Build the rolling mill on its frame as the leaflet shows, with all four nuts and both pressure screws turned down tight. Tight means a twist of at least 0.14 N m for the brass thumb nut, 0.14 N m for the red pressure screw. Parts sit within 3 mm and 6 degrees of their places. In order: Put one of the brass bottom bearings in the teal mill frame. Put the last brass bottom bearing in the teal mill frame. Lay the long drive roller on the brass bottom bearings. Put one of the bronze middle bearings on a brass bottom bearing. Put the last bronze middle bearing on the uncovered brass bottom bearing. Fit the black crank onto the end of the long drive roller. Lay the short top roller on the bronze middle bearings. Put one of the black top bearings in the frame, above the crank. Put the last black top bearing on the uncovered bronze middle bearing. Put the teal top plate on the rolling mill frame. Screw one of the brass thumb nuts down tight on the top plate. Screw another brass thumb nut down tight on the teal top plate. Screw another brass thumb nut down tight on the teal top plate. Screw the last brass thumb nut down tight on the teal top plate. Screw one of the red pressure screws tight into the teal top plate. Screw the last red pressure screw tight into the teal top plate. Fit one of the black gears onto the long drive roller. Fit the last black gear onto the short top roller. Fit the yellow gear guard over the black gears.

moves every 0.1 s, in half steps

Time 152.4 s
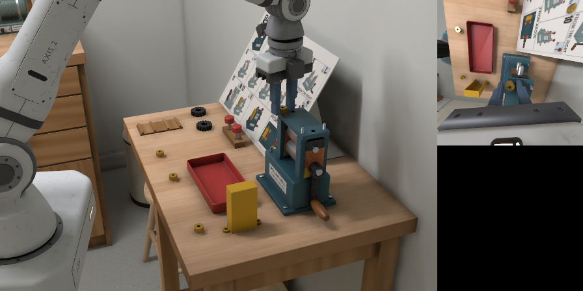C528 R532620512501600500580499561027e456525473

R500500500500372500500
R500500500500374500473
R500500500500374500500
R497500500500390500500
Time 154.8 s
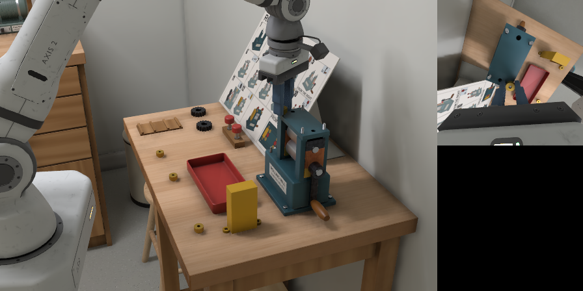C528 R532620512501600500433501426019e456525473

R500500500500490500500
hold
hold
hold
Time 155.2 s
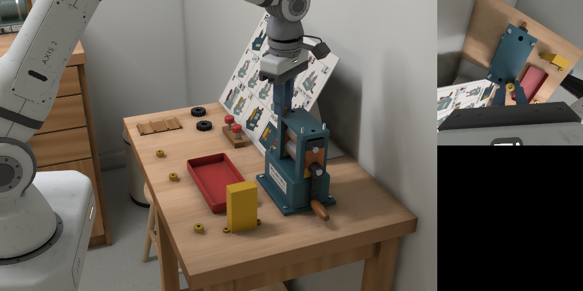C528 R532620512501600500436500423018e456525473

hold
R499500502500520500500
R499500502500542500500
R499500502500552500500
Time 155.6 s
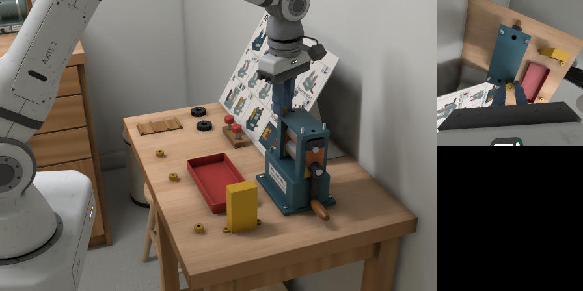C528 R532620512501600500423500436018e456525473

R499500502500548500500
R499500502500538500500
R499500502500526500500
R500500500500514500500
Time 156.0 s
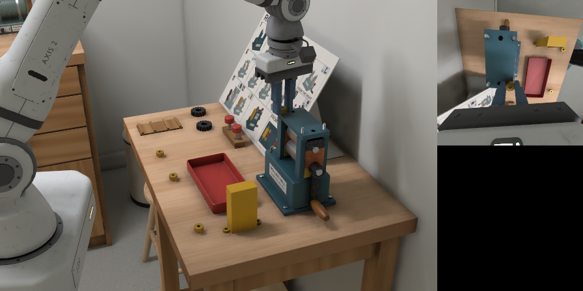C528 R532620512501600500411500454018e456525473

hold
hold
R500500500500502500510
hold
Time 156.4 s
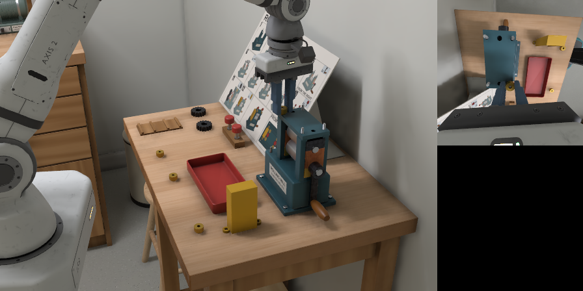C528 R532620512501600500410500455023e456525473

hold
hold
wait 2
R500484500
R498468503
